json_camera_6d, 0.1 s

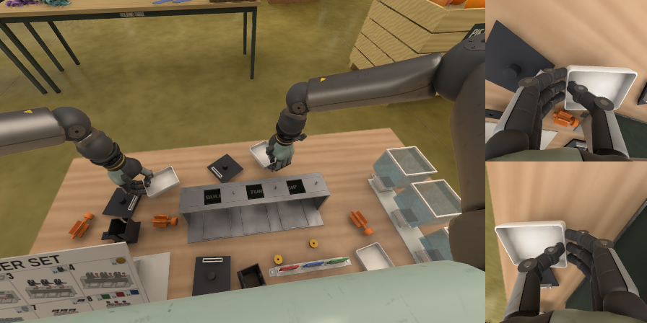R 119 3 756, -8 50 86, 51 76 -40, 0, tips 0 -10 144, 23 7 146, 0 7 146, -23 7 146. L -345 84 702, 11 54 84, 85 -49 20, 0, tips 0 9 144, 23 -7 146, 0 -7 147, -23 -7 146. Base. Camera 676, 0 -60 -80
{"right": {"position": [0.119, 0.003, 0.756], "rotation": [0.858, -0.407, 0.314, 0.508, 0.762, -0.401], "gripper": 0.000, "thumb": [0.000, -0.010, 0.144], "index": [0.023, 0.007, 0.146], "middle": [0.000, 0.007, 0.146], "ring": [-0.023, 0.007, 0.146]}, "left": {"position": [-0.345, 0.084, 0.702], "rotation": [-0.516, -0.686, 0.513, 0.849, -0.490, 0.198], "gripper": 0.000, "thumb": [0.000, 0.009, 0.144], "index": [0.023, -0.007, 0.146], "middle": [0.000, -0.007, 0.147], "ring": [-0.023, -0.007, 0.146]}, "base": [0.000, 0.000, 0.000]}

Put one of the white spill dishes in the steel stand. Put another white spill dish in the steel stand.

{"right": {"position": [0.123, 0.006, 0.752], "rotation": [0.661, -0.596, 0.455, 0.743, 0.605, -0.287], "gripper": 0.000, "thumb": [0.000, 0.000, 0.140], "index": [0.023, 0.001, 0.143], "middle": [0.000, 0.001, 0.143], "ring": [-0.023, 0.001, 0.143]}, "left": {"position": [-0.345, 0.084, 0.701], "rotation": [-0.516, -0.687, 0.513, 0.849, -0.490, 0.197], "gripper": 0.000, "thumb": [0.000, -0.002, 0.139], "index": [0.023, 0.000, 0.143], "middle": [0.000, 0.000, 0.144], "ring": [-0.023, 0.000, 0.143]}, "base": [0.000, 0.000, 0.000]}
